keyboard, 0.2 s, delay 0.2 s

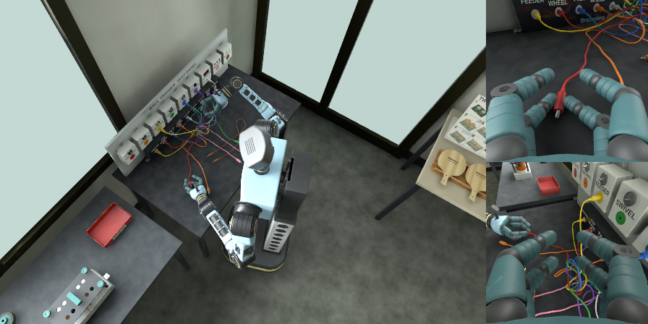R -157 1478 1044, -72 42 -55, -61 0 79, 22, tips 19 -19 131, 19 19 131, -19 19 131, -19 -19 131. L -241 1704 745, -48 31 82, 86 0 50, 29, tips 19 22 131, 19 -23 131, -19 -20 133, -19 3 128. Base. Camera 1731, 2 89 45, 100 -3 0

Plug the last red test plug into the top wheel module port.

L> d1 r3 s4 k4 e6 l2 middle -1 0 0
